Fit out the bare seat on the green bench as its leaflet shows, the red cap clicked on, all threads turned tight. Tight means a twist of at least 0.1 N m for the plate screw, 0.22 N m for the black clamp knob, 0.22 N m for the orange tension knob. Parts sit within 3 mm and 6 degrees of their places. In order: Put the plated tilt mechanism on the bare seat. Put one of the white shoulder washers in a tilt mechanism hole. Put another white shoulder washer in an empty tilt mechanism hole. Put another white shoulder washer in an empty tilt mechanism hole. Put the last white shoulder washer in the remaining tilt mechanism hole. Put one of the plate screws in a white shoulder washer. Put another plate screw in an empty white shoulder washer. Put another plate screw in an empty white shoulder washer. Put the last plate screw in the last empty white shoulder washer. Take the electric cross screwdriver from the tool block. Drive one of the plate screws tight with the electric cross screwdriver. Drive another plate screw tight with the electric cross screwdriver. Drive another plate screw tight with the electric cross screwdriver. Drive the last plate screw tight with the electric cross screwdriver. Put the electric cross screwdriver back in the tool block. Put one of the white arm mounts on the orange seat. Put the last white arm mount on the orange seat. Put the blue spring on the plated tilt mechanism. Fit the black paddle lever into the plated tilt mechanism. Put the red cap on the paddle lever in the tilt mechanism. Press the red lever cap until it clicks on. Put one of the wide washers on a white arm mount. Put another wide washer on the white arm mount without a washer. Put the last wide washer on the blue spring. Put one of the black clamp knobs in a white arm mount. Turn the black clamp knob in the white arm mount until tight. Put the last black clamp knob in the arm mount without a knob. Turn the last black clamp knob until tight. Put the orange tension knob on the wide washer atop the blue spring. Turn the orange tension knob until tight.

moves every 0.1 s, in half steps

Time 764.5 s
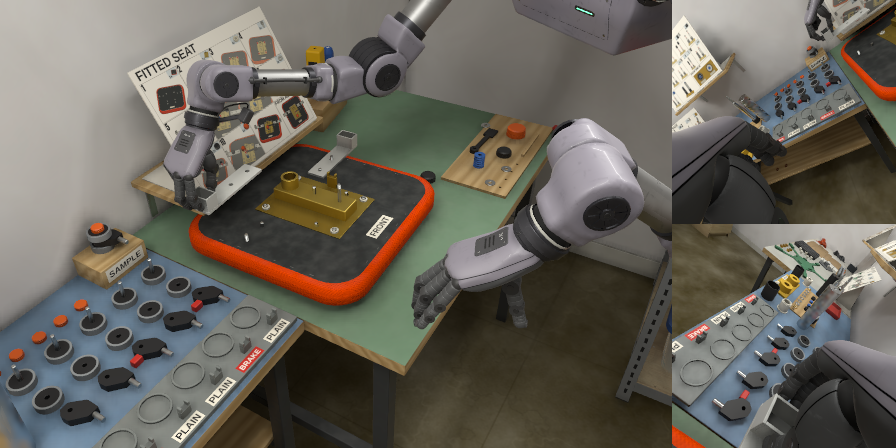C538 R431673495505600507449508414024t515527624i522566625m505566625r488543555l472540551e516627536 L537641386498600492597500475096t515512623i526395624m505394625r484394622l460398603e628632405

hold
hold
hold
hold
hold
hold
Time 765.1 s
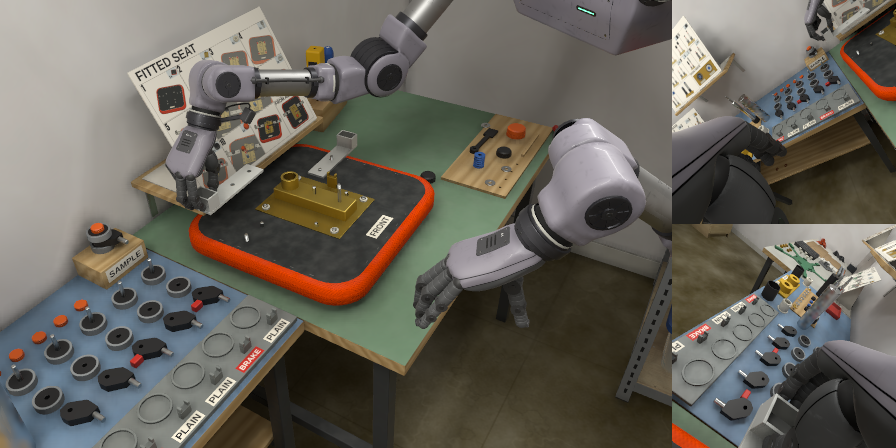C538 R431673495505600507449508414024t515527624i522566625m505566625r488543555l472540551e516627536 L537641386498600492597500475096t515512623i526395624m505394625r484394622l460398603e628632405

R500520498
R500546498
R502564498
R502566498502500500500
R499550496
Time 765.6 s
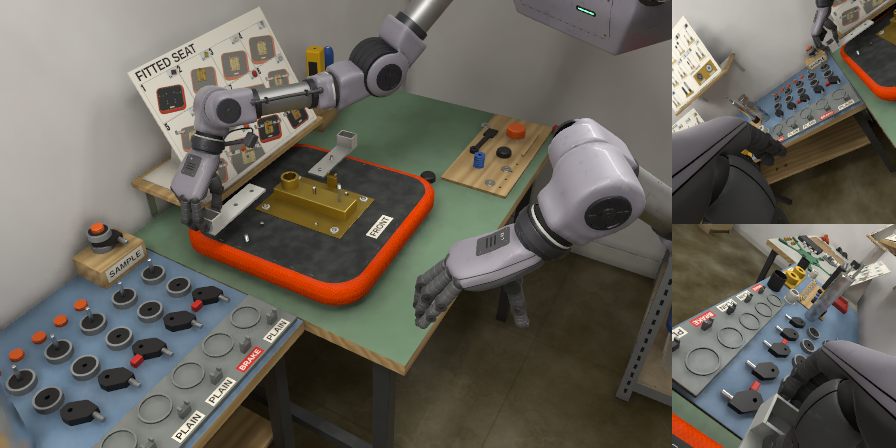C538 R432687495505600507449509414024t515527624i522566625m505566625r488543555l472540551e516627535 L537641386498600492597500475096t515512623i526395624m505394625r484394622l460398603e628632405

R500532498
R500516498
R500506500
hold
R498498500
hold
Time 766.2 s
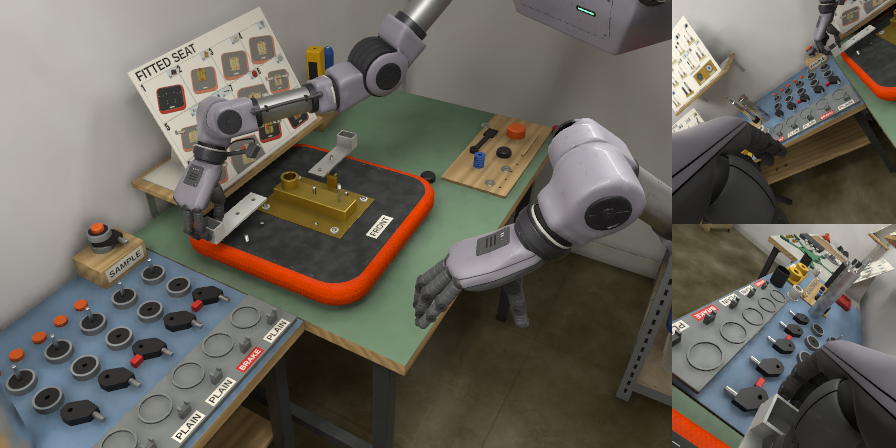C538 R432691494505600507449508414024t515527624i522566625m505566625r488543555l472540551e515626535 L537641386498600492597500475096t515512623i526395624m505394625r484394622l460398603e628632405

hold
hold
hold
hold
R500496502
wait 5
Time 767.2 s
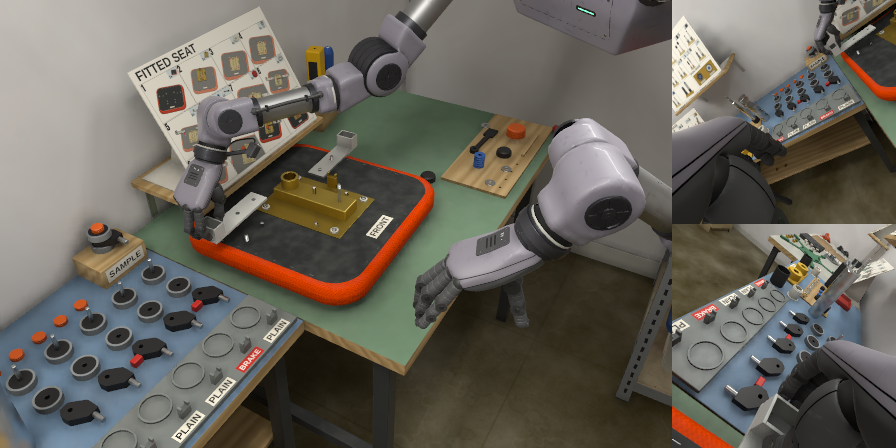C538 R432691495505600507449509414024t515527624i522566625m505566625r488543555l472540551e516627535 L537641386498600492597500475096t515512623i526395624m505394625r484394622l460398603e628632405

R508508486
R516520473500498500500
R521528468
R518528475
R509522484
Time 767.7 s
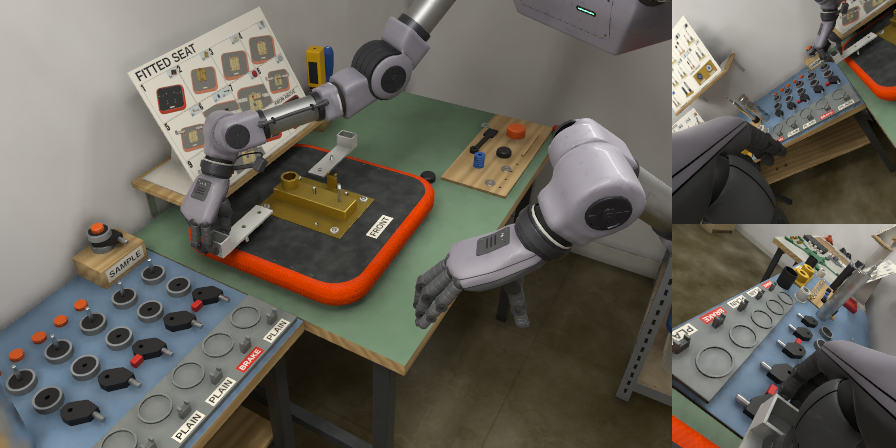C538 R436697489504600507450508414024t515527624i522566625m505566625r488543555l472540551e517627531 L537641386498600492597500475096t515512623i526395624m505394625r484394622l460398603e628632405

R501516496
R498514500
R498516500
R500514498
R500510500
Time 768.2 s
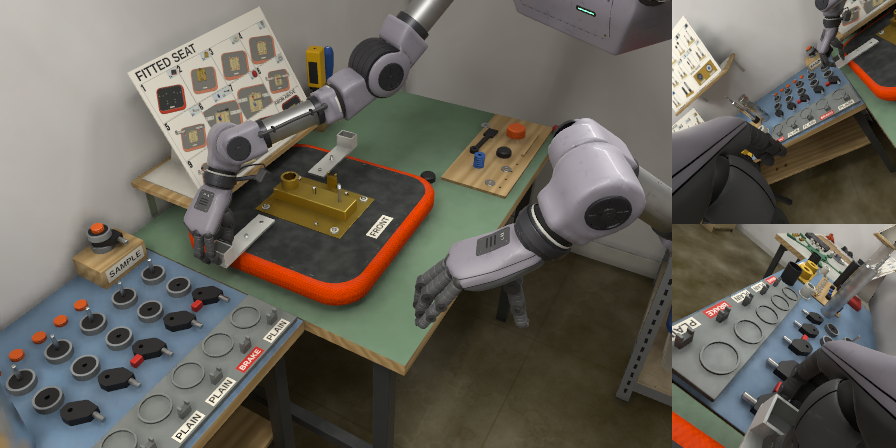C538 R436702488504600507450508414024t515527624i522566625m505566625r488543555l472540551e516625530 L537641386498600492597500475096t515512623i526395624m505394625r484394622l460398603e628632405

R500506500
hold
hold
hold
hold
Rt505537483i499482494m500485494
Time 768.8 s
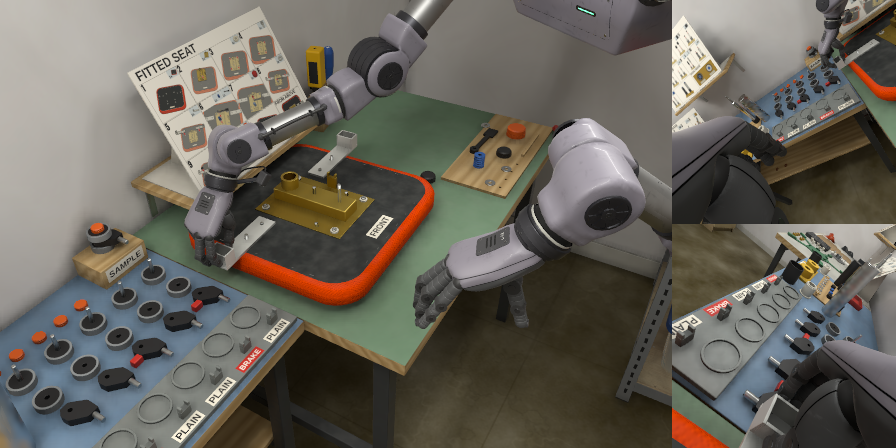C538 R436703488504600507450508414024t515527624i522566625m505566625r488543555l472540551e516624530 L537641386498600492597500475096t515512623i526395624m505394625r484394622l460398603e628632405

R498500500500500500500t502519495i499491498m500493498
Rt500499500i500499500m500499500
Ri500501500m500501500
hold
Rt500501500i500501500m500501500
Rt500500499i500501500m500502500
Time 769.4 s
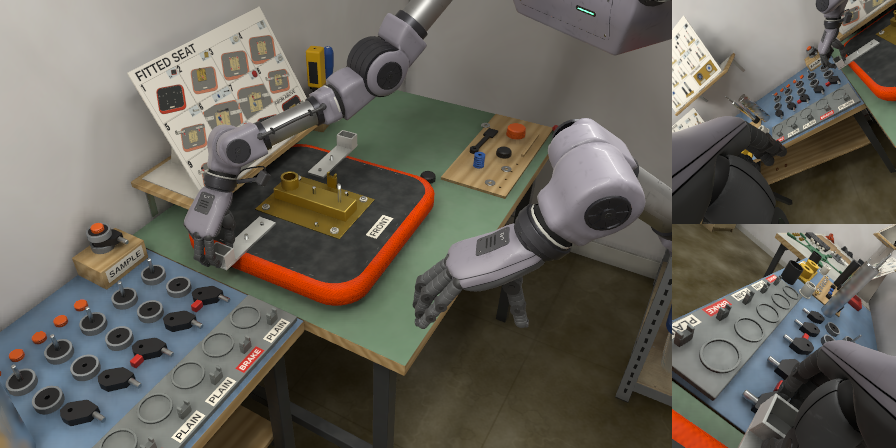C538 R436703488504600507450508414029t515524625i522568625m505567625r488543555l472540551e515624530 L537641386498600492597500475096t515512623i526395624m505394625r484394622l460398603e628632405

Rt500496500i501505500m500505500r500499501l500500501
Rt500492499i501510500m500509500r500499505l500499504
Rm500508500r500499506l500499504
Rt500496500i500504500m500504500r500500506l500499505
Rr500499505l500499504
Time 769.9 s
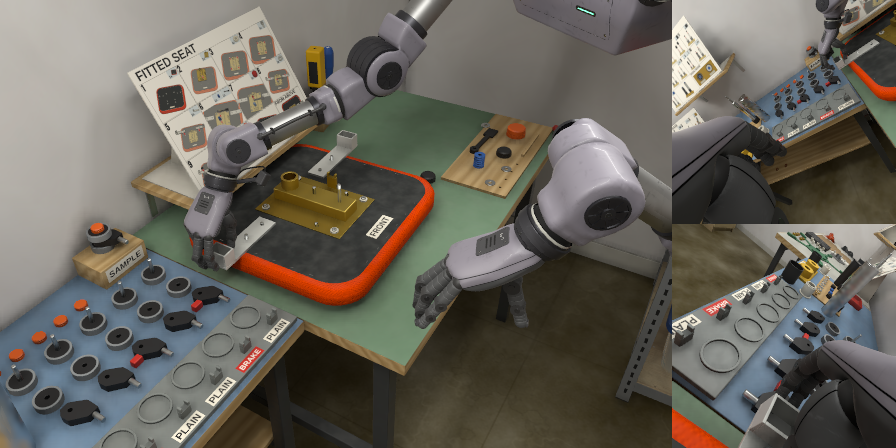C538 R436703488504600507450508414046t515516624i523577625m505577625r488542562l473539556e515624530 L537641386498600492597500475096t515512623i526395624m505394625r484394622l460398603e628632405

Rt500501501i500499500r500499504l500499504
R500488500t500501500r500499503
R500472500
R505454507498498500500
R512438522
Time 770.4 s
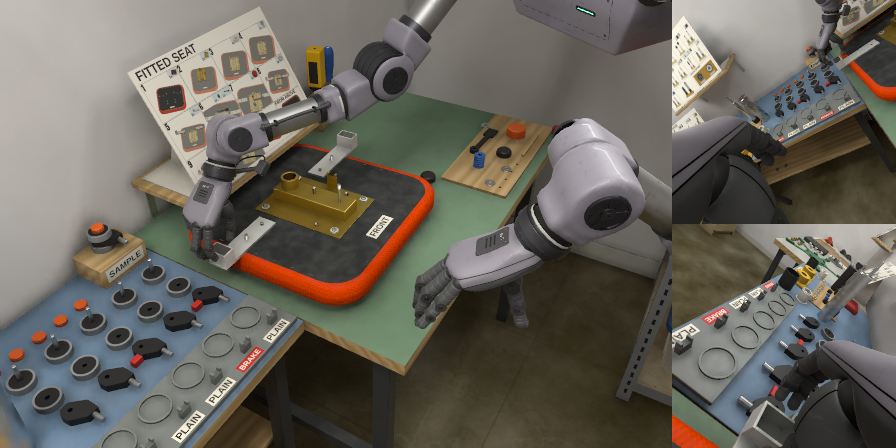C538 R436695489504600506451507413044t515517624i523576625m505576625r489541566l473538559e518628532 L537641386498600492597500475096t515512623i526395624m505394625r484394622l460398603e628632405

R520434545500498500500
R529440564500496500500
R537450573498494500500
R538458579496494501500
R535466575
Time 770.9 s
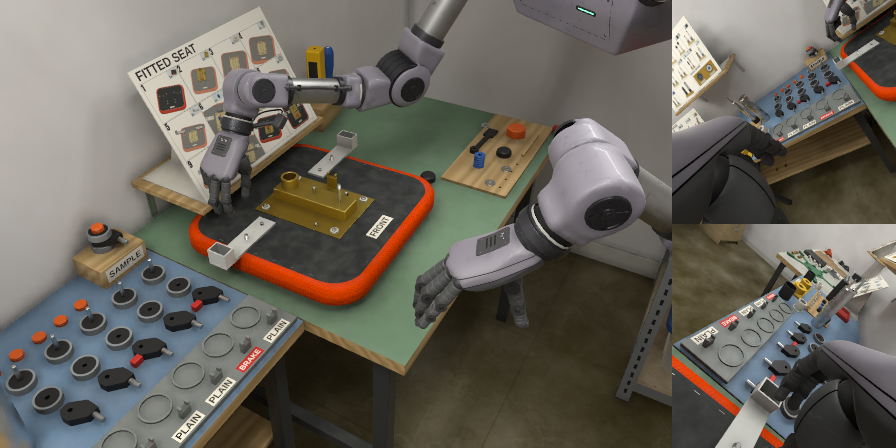C538 R445681507501600504454504412044t515517624i523576625m505576625r489541566l473538559e529639548 L537641386498600492597500475096t515512623i526395624m505394625r484394622l460398603e628632405

R532474570498496498500
R526484554498496498500
R519494539
R510498525500498500500
hold
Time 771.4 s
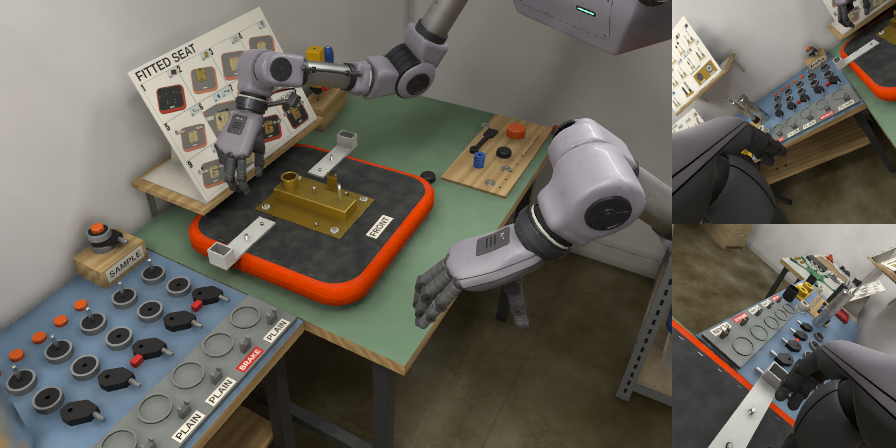C538 R450678518501600503456504410044t515517624i523576625m505576625r489541566l473538559e534642563 L537641386498600492597500475096t515512623i526395624m505394625r484394622l460398603e628632405

hold
R500500500500500498500
R502500500
hold
hold
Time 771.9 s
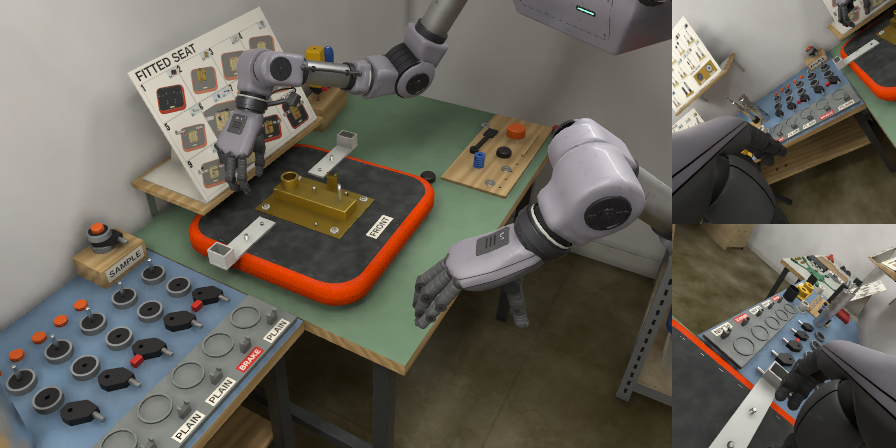C538 R451678518502600503456504410044t515517624i523576625m505576625r489541566l473538559e534642563 L537641386498600492597500475096t515512623i526395624m505394625r484394622l460398603e628632405

B497504495
B492512484
B486522469
B480532456
B475542444
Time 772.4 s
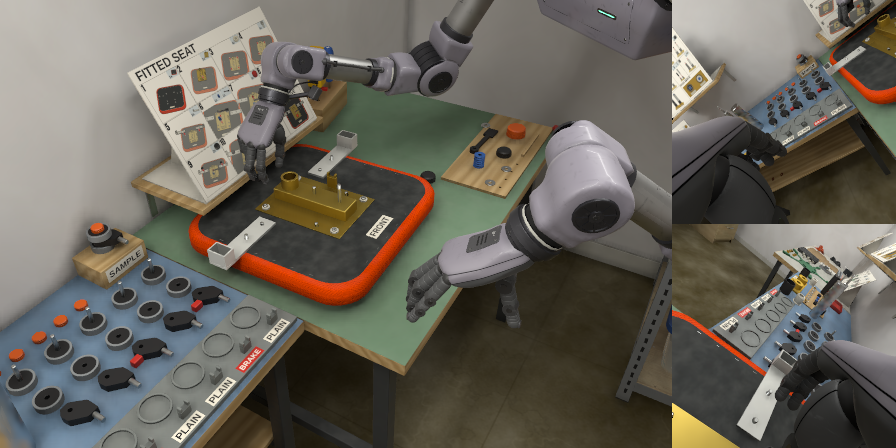C538 R463678528502600503447504416044t515517624i523576625m505576625r489541566l473538559e547642564 L535641388497600492594500465096t515512623i526395624m505394625r484394622l460398603e627632399

B471548435
B470552430
R498500500 B468555425
B469554427
B471550433
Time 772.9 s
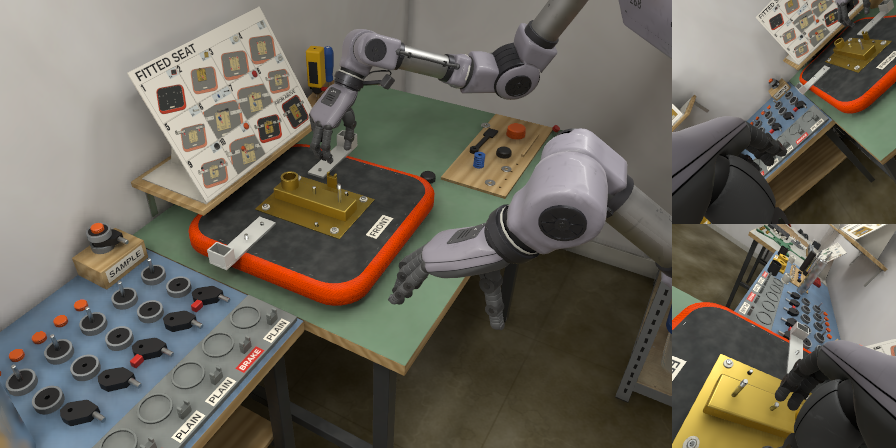C538 R498678545503600502426504432044t515517624i523576625m505576625r489541566l473538559e588642558 L531641391495600493581500441096t515512623i526395624m505394625r484394622l460398603e623632378

B473546439
B477539447
B482529459
B488519473
B495508488
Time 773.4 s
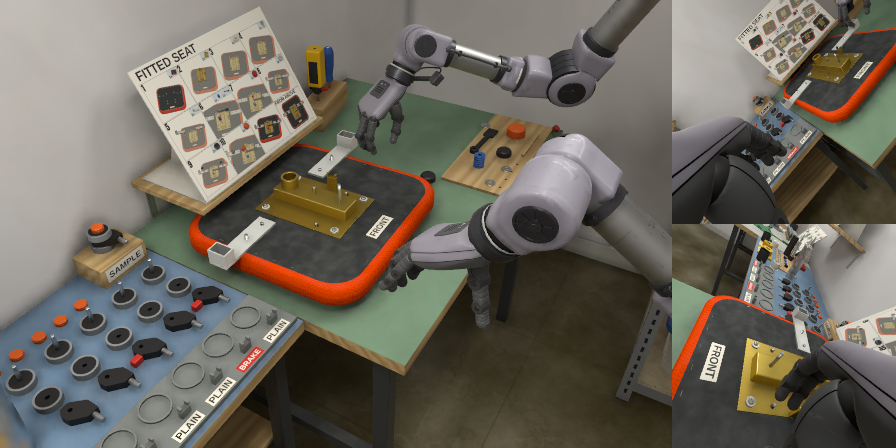C538 R521678550503600502417504445044t515517624i523576625m505576625r489541566l473538559e614642548 L529641393494600494571500430096t515512623i526395624m505394625r484394622l460398603e617632365

hold
hold
hold
hold
hold
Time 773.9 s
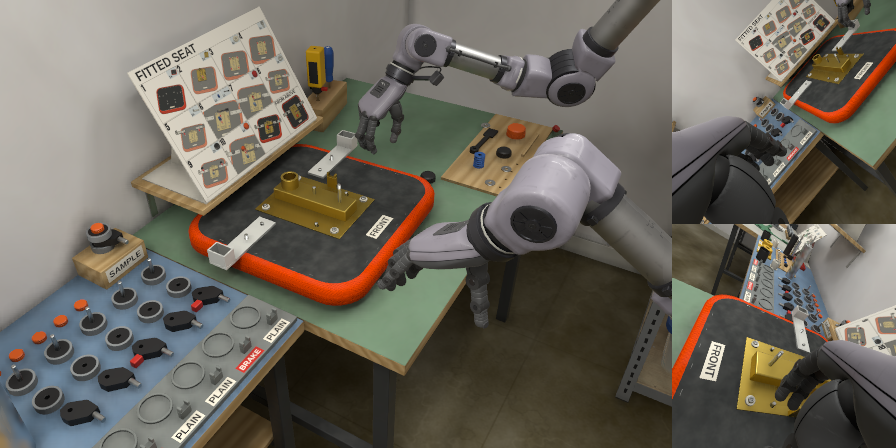C538 R520678551503600502417504445044t515517624i523576625m505576625r489541566l473538559e614642548 L529641394494600494571500430096t515512623i526395624m505394625r484394622l460398603e617632365

hold
hold
R520506513500498500500
R544514529
R569522547500496500500
R581526555498494502500
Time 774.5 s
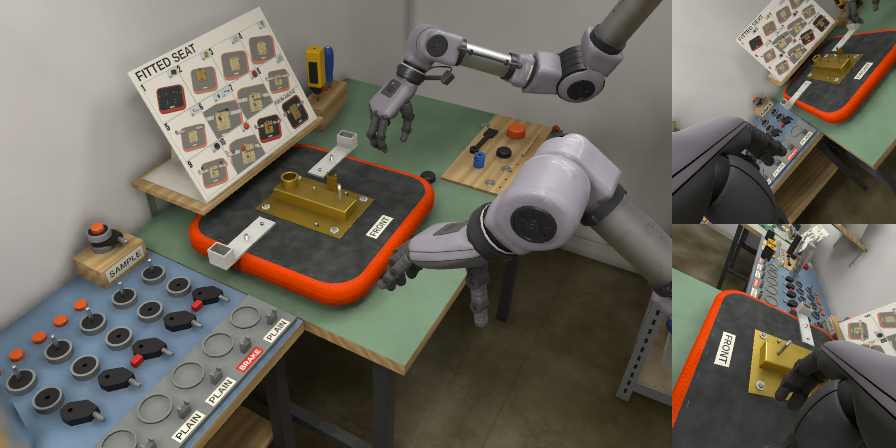C538 R528681556503600502418504443044t515517624i523576625m505576625r489541566l473538559e623642555 L529641394494600494571500430096t515512623i526395624m505394625r484394622l460398603e617632364

R590528562498492502500
R592530563498494500500
R592530563498494500500
R592530561498494500500
R589530560498494502500
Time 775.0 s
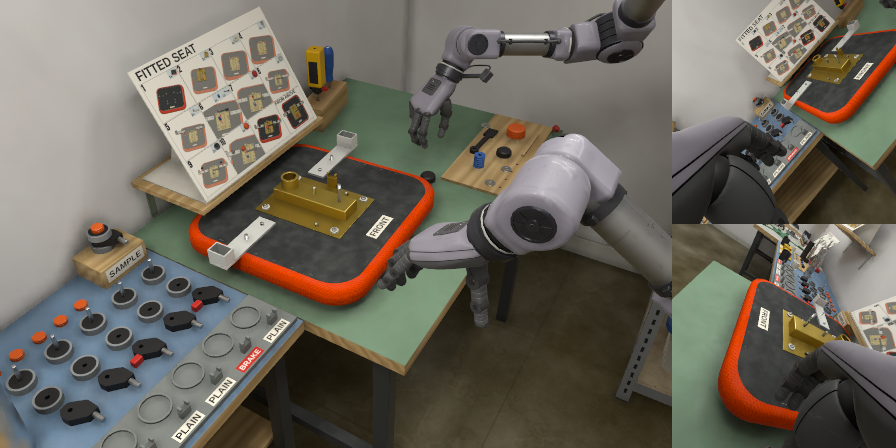C538 R553688572502600501421502438044t515517624i523576625m505576625r489541566l473538559e649631580 L529641394494600494571500430096t515512623i526395624m505394625r484394622l460398603e617632364

R592534561498494502500
R592534561498494500500
R587534558498494500500
R581534555498494500500
R567530545498494500500
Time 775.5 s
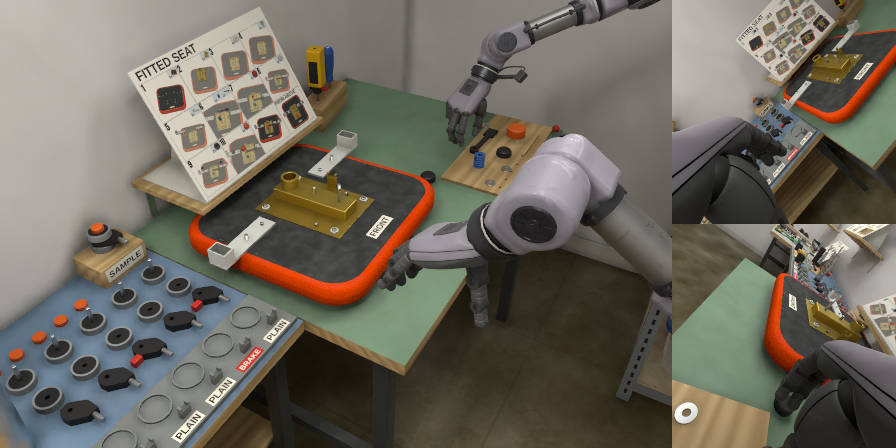C538 R576697588500600500425500434044t515517624i523576625m505576625r489541566l473538559e662609597 L529641394494600494571500430096t515512623i526395624m505394625r484394622l460398603e617632364

R546526533
R527520518
R514514508
R507508505
R502502502
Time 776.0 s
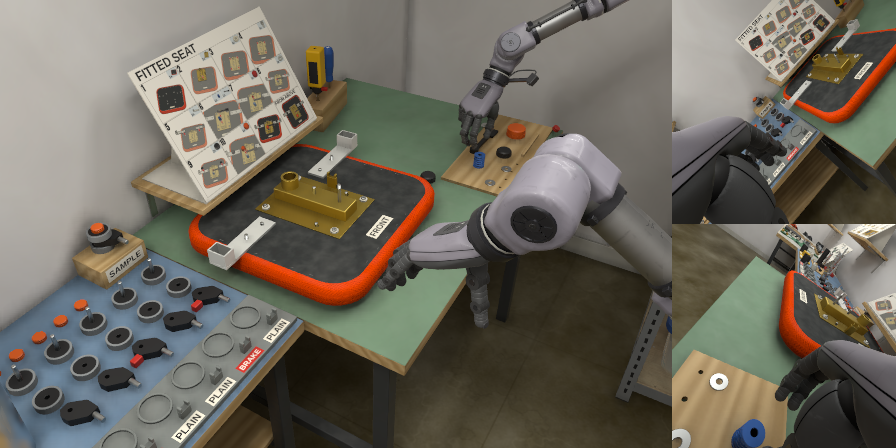C538 R584702593500600500426500433044t515517624i523576625m505576625r489541566l473538559e664606598 L529641393494600494571500430096t515512623i526395624m505394625r484394622l460398603e617632365

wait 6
R498500500
hold
hold
hold
hold
hold
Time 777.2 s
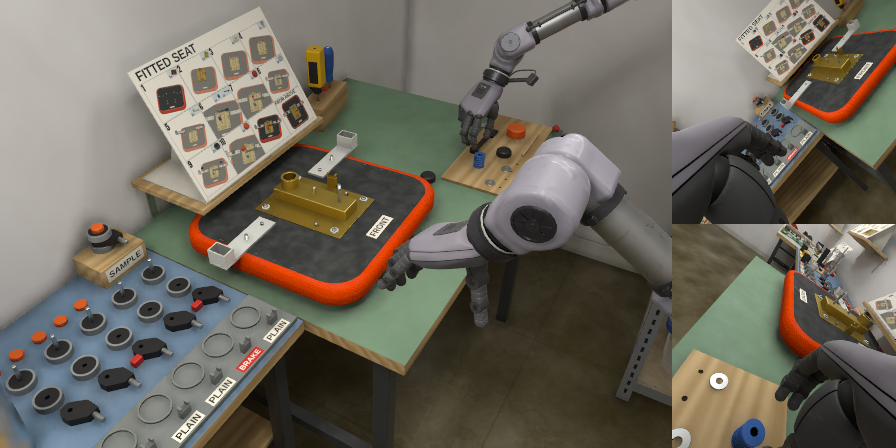C538 R584702593500600500426500433044t515517624i523576625m505576625r489541566l473538559e664606598 L529641394494600494571500430096t515512623i526395624m505394625r484394622l460398603e617632365

R505522495500498502500
R511544492
R510550490
R503542495
R500534500
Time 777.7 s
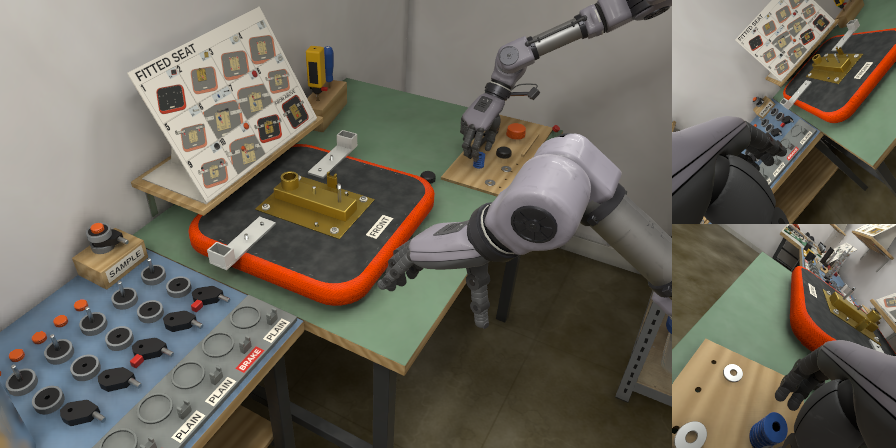C538 R585711591499600500427499432044t515517624i523576625m505576625r489541566l473538559e664616591 L529641393494600494571500430096t515512623i526395624m505394625r484394622l460398603e617632365

R500528500
R500516500
R500506500
hold
hold
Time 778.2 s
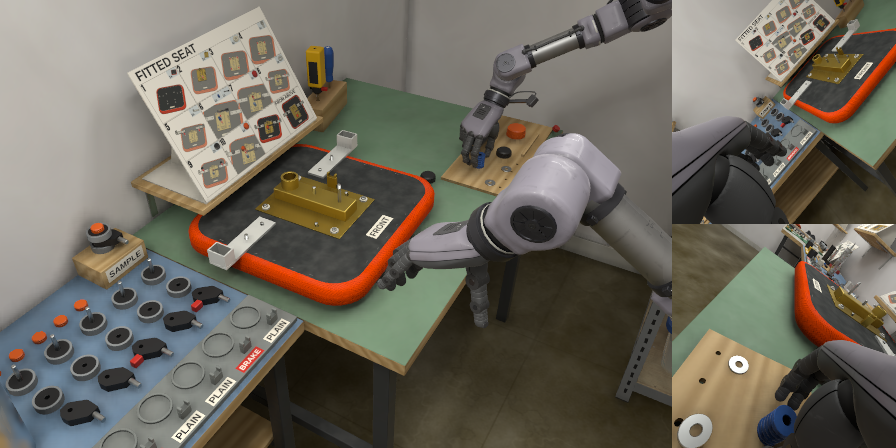C538 R585715591500600500427500432044t515517624i523576625m505576625r489541566l473538559e663620588 L529641394494600494571500430096t515512623i526395624m505394625r484394622l460398603e617632365

hold
hold
Ri500499500
Rt500504500i500496500m500496500
Ri500495500m500495500
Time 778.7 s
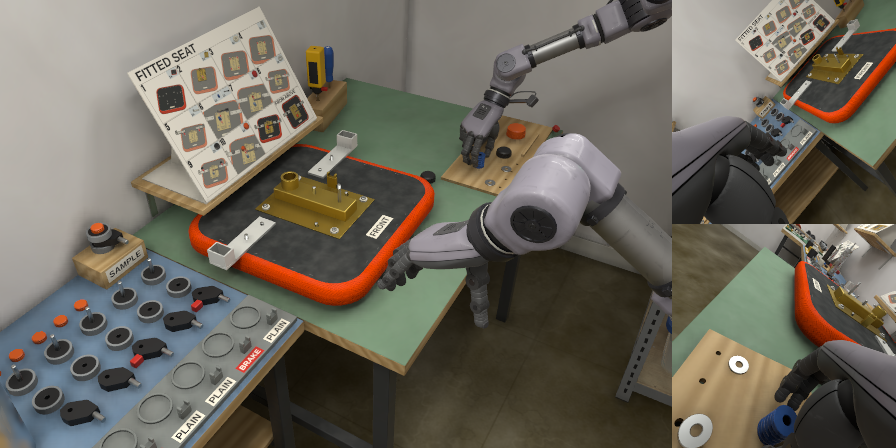C538 R585715591500600500427500432040t515519624i523574625m505574625r489541566l473538559e663620588 L529641394494600494571500430096t515512623i526395624m505394625r484394622l460398603e617632365

Rt500504500i500495500
Rt500504500i500495500m500495500
Ri500495500m500495500
Rt500504500i500495500m500495500
Rt500504500i500495500m500495500
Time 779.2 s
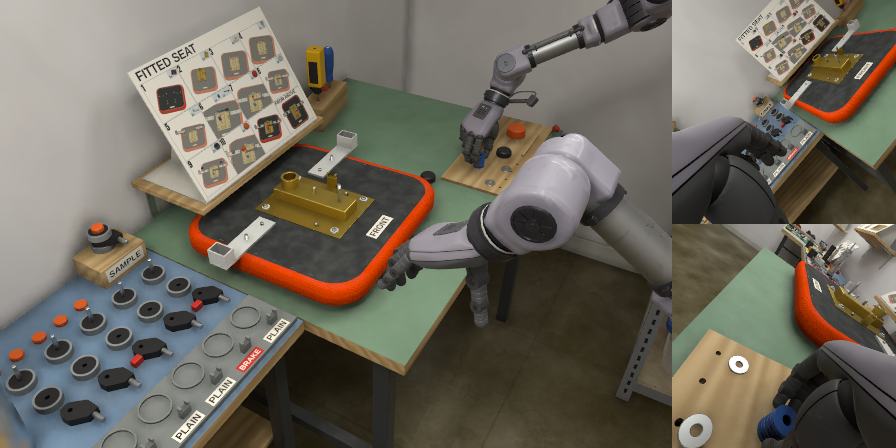C538 R585715591500600500427500432027t515524624i522566625m505567625r489541566l473538559e663620588 L529641394494600494571500430096t515512623i526395624m505394625r484394622l460398603e617632365

Rt500504500i500495500m500495500
Rt500504500i499495500m500495500
Rt499500500i500499500m500499500
Rt500507499i500497499m500498499r500500499l500500499
Rt501514496i500494497m500495497r500500497l500500497
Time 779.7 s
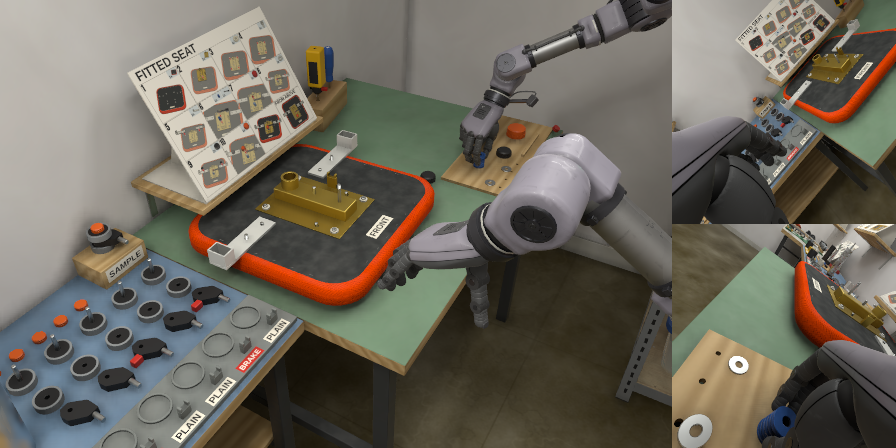C538 R585715591500600500427500432022t515526624i522563625m505564625r489541565l473538559e663620588 L529641394494600494571500430096t515512623i526395624m505394625r484394622l460398603e617632365

Rt502518495i499492497m500493497
Rr500500497
Ri499491498m500491497r500500497l500500498
Rl500500498
Rr500500497l500500498
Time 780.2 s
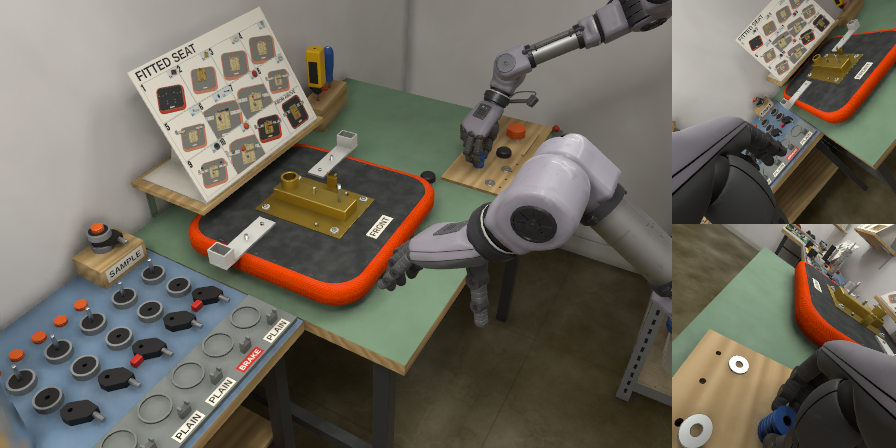C538 R585715591499600500427500432020t515528624i522562625m505563625r489541561l473538555e663620588 L529641394494600494571500430096t515512623i526395624m505394625r484394622l460398603e617632365

Rl500501498
Rt502517495r500501497l500501498
hold
R500490500r500501498l500501498
R500476500
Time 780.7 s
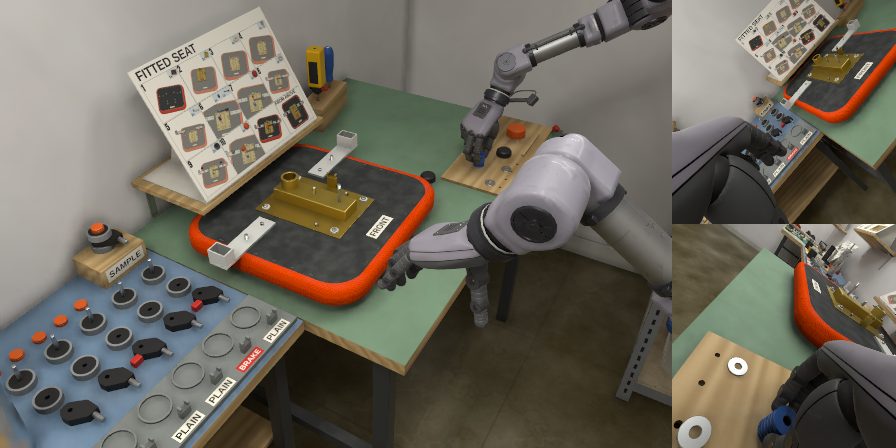C538 R585714591499600500427500432020t515528624i522562625m505563625r488542557l472539552e664619589 L529641393494600494571500430096t515512623i526395624m505394625r484394622l460398603e617632365

R484464491
R461458474r500501499l500501499
R438454456
R424456446
R417458443
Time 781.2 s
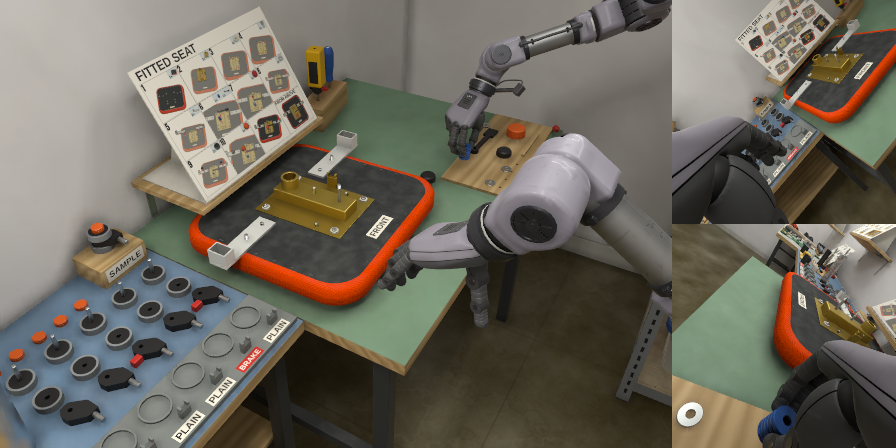C538 R571703582500600500427500432020t515528624i522562625m505563625r488543556l472540551e661620589 L529641394494600494571500430096t515512623i526395624m505394625r484394622l460398603e617632365

R412460440
R412462440
R412462438
R412464438
R412466438
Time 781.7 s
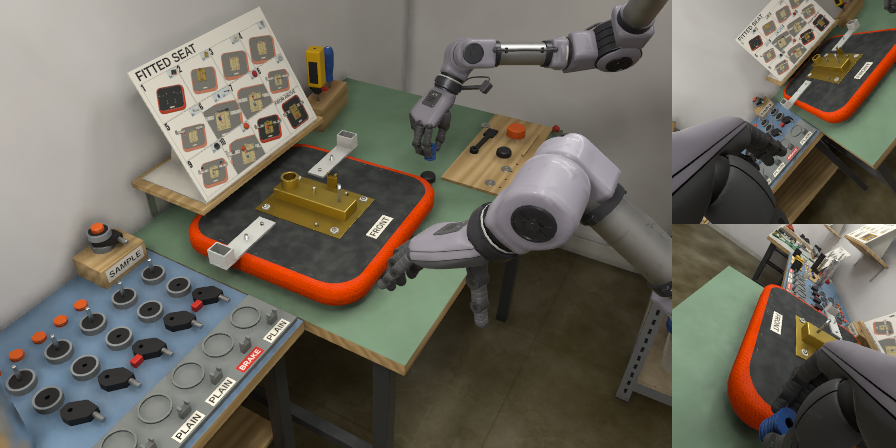C538 R548693566500600500427500432019t516528624i522561625m505563625r488543556l472540551e646636573 L529641394494600494571500430096t515512623i526395624m505394625r484394622l460398603e617632365

R412466440
R412466440
R412468440
R412468440
R414470440
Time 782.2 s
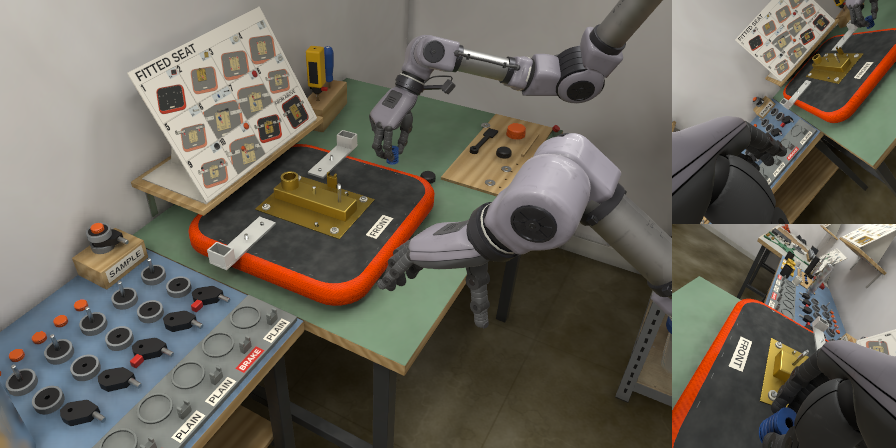C538 R524684550500600500427500432019t516528624i522561625m505563625r488543556l472540551e621642553 L529641393494600494571500430096t515512623i526395624m505394625r484394622l460398603e617632365

R412470440t500516495
R412470438
R412472440
R417476443
R426480450
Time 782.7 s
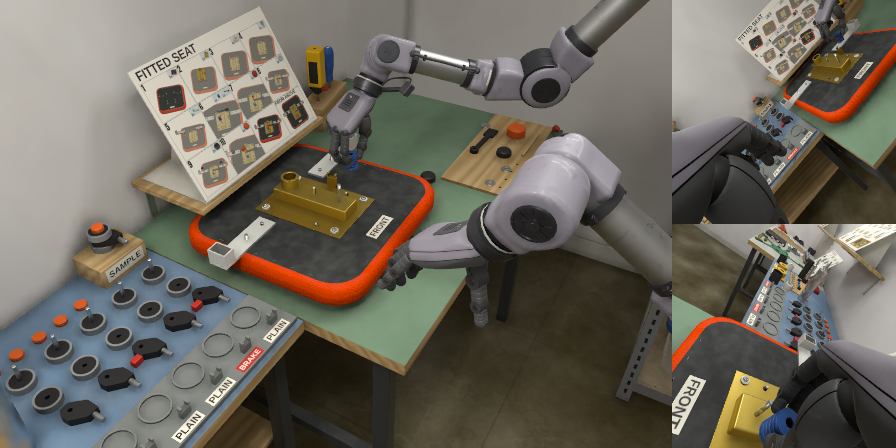C538 R501677534500600500427500432019t515528624i522561625m505564625r488543556l472540551e597636536 L529641393494600494571500430096t515512623i526395624m505394625r484394622l460398603e617632365

R446488461
R467498475
R483502487
R491502495
R496500499
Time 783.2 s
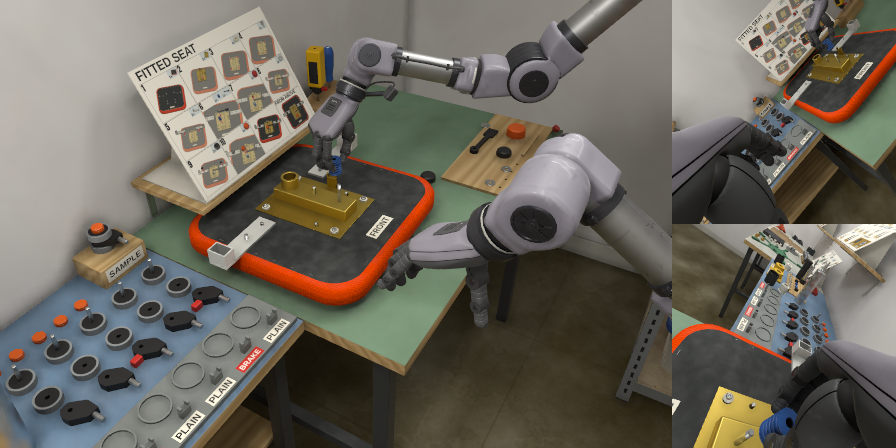C538 R494677529500600500427500432019t515528624i522561625m505564625r488543556l472540551e588630531 L529641394494600494571500430096t515512623i526395624m505394625r484394622l460398603e617632365

hold
hold
hold
R509516492498500502500
R516532485497500507500
R516534485
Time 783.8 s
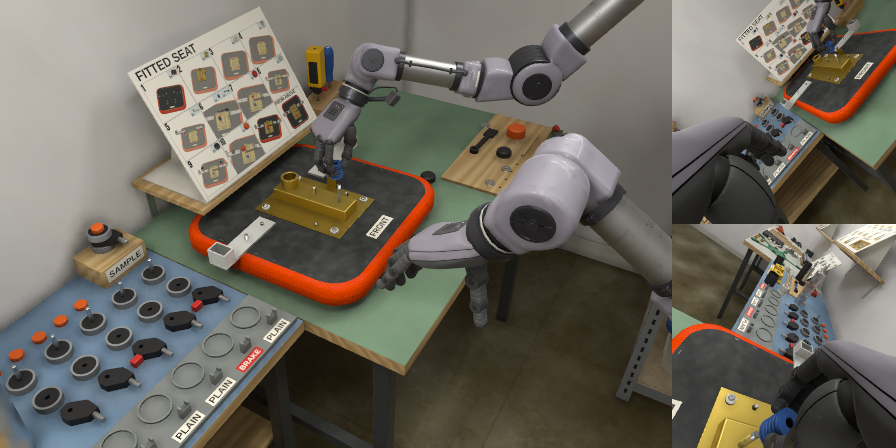C538 R495680528497600499427497432019t515528624i522561625m505564625r488543556l472540551e591632530 L529641394494600494571500430096t515512623i526395624m505394625r484394622l460398603e617632365

R507528495
R498528500
R498534502t502516496m500490496
R500540500
R502542500
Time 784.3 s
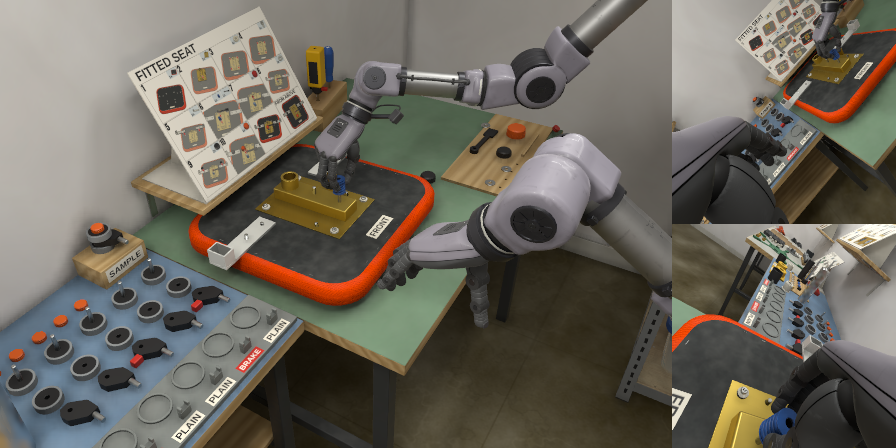C538 R496689527497600499427497432019t515528624i522561625m505563625r488543556l472540551e591632530 L529641394494600494571500430096t515512623i526395624m505394625r484394622l460398603e617632365

R500534500
R500524500
hold
R500502500
hold
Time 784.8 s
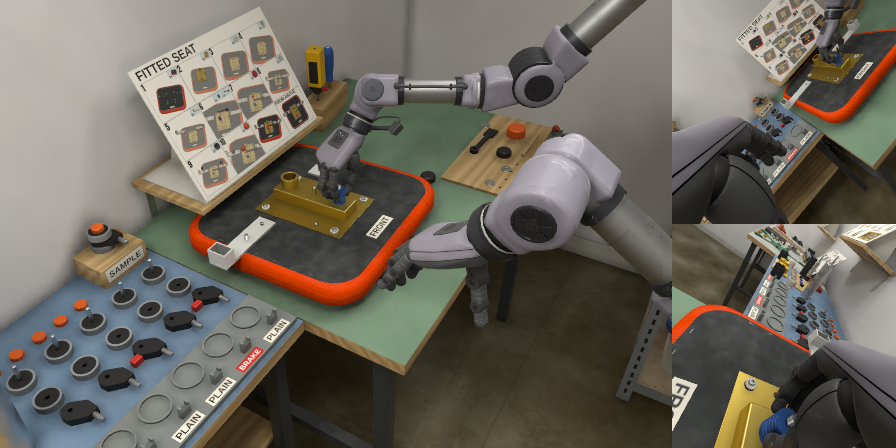C538 R496694527497600499427497432019t515528624i522561625m505563625r488543556l472540551e591632530 L529641394494600494571500430096t515512623i526395624m505394625r484394622l460398603e617632365

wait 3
Rt501508498i500497499m500495498
Rt500499500i500499500m500499500
Ri500501500m500501500
hold
Rt500500499i500501500m500501500
Rt500499500i500501500m500501500
Rt500495500i501505500m500505500
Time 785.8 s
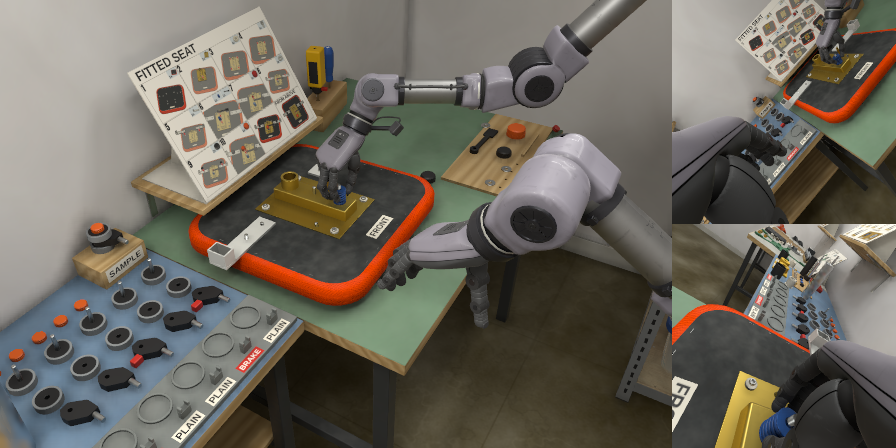C538 R496694527497600499427497432023t515526624i522563625m505565626r488543556l472540551e591632529 L529641394494600494571500430096t515512623i526395624m505394625r484394622l460398603e617632365

Rt500492500i501510500m500509499r500498505l500499504
Rt500492500i501511500m500509500r500499505l501497505
Rt500496500r500499505l501498506
Rm500502500r500499505l500499504
Rr500499505l500500503
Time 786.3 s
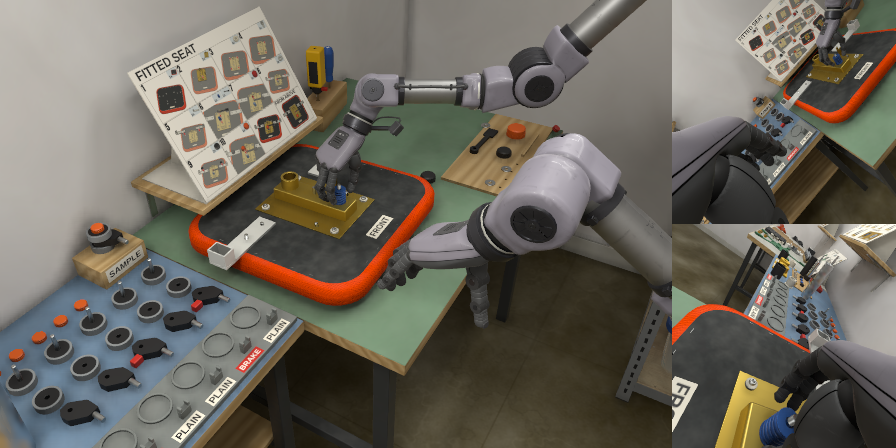C538 R496694527497600499427497432042t515518624i523575625m505575626r489541562l473538557e591632530 L529641394494600494571500430096t515512623i526395624m505394625r484394622l460398603e617632365

R500490500l500500502
R500470500
R508448509500504500500
R522436523500510500500
R544442541500520498500
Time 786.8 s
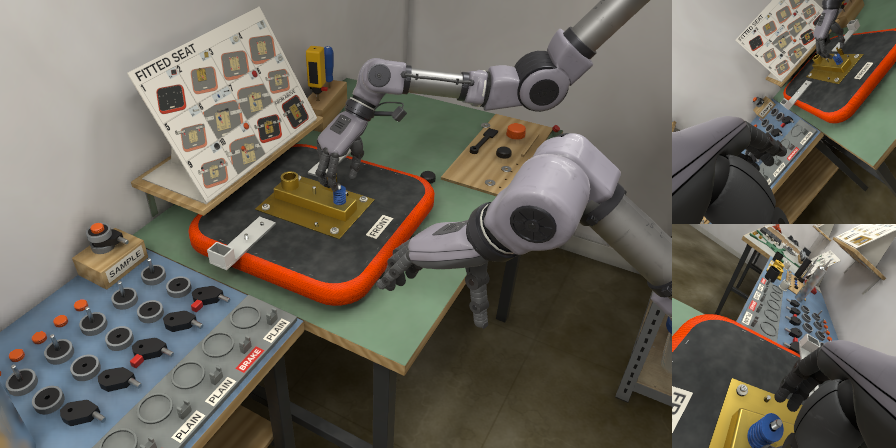C538 R498684529496600499424496435042t515518624i523575625m505575625r489540566l473538559e595635530 L529641393494600494571500430096t515512623i526395624m505394625r484394622l460398603e617632365

R561464560500530498500
R573486573500536498500
R578502576498538498500
R573512571498534500500
R566518566500532500500
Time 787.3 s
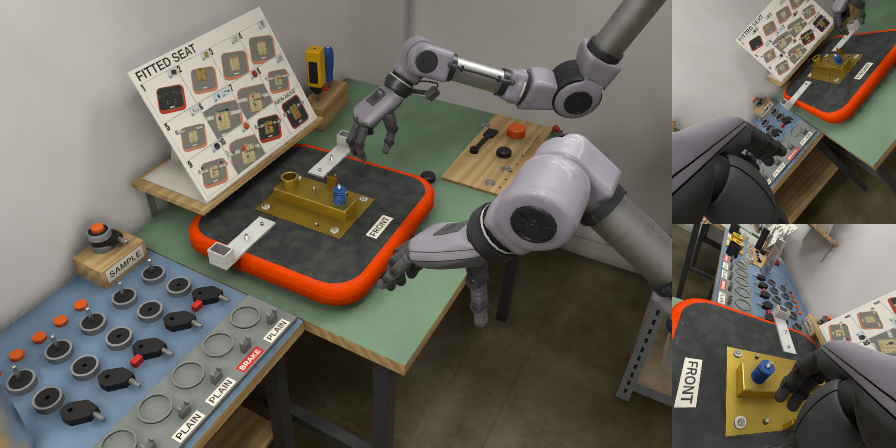C538 R517680547496600499408496461042t515518624i523575625m505575625r489540566l473538559e618645542 L529641394494600494571500430096t515512623i526395624m505394625r484394622l460398603e617632364

R551520550500526498500
R537522536500518498500
R522518521500510500500
hold
hold
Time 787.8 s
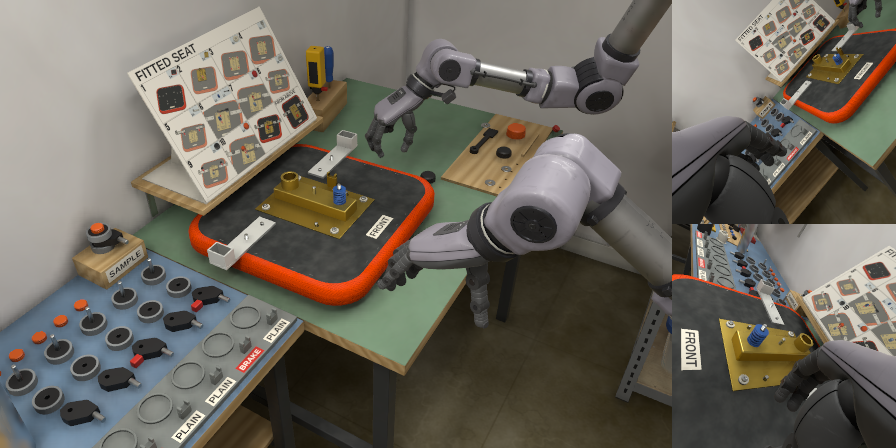C538 R526685555497600500403497475042t515518624i523575625m505575625r489540566l473538559e629646547 L529641394494600494571500430096t515512623i526395624m505394625r484394622l460398603e617632365

hold
hold
hold
Ri500502500m500499500
Rt500492502i501510502m500489494
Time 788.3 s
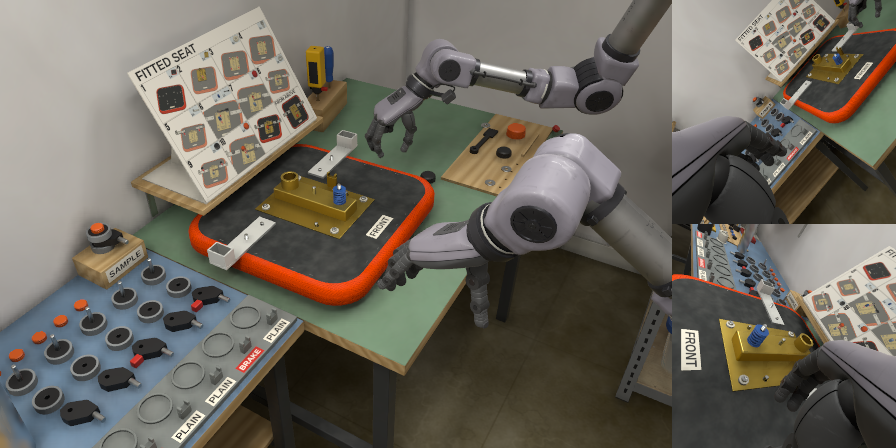C538 R526685555497600500403497475042t515518624i523575625m505575625r489540566l473538559e629646547 L529641394494600494571500430096t515512623i526395624m505394625r484394622l460398603e617632365

Rt500481501i502520501m500475477
Rt500474499i502522500m500471458
Rt500478497i502519497m500481461
Rm500494478
Rm500498492
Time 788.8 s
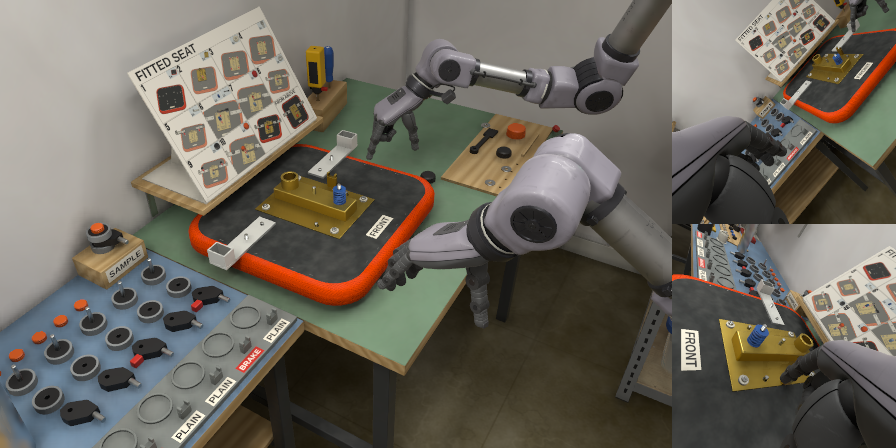C538 R526685555497600500403497475069t515489623i526603625m505543580r489540566l473538559e628646547 L529641394494600494571500430096t515512623i526395624m505394625r484394622l460398603e617632365

Rm500500495
Ri500501500
Rm500501497
R505502507500502500500t500508501i499492501
R522506521500510500500t500512501i499488501
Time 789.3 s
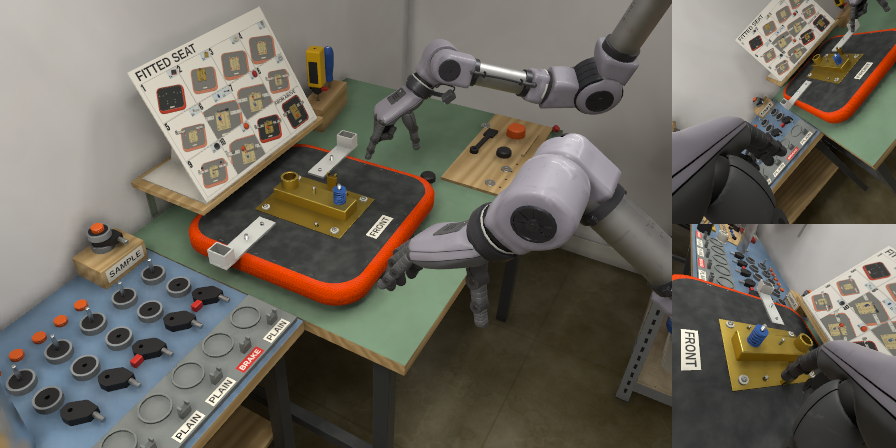C538 R526685555497600500403497475069t515490623i526603625m505544574r489540566l473538559e629646548 L529641393494600494571500430096t515512623i526395624m505394625r484394622l460398603e617632365

R541512540500520500500t500513501i499487501
R559518557500528500500t500511497i499489497
R568522567500532500500t500511492i499490492
R573522573500536500500t500511487i499490487
R575524572500536500500t500510487i499491487
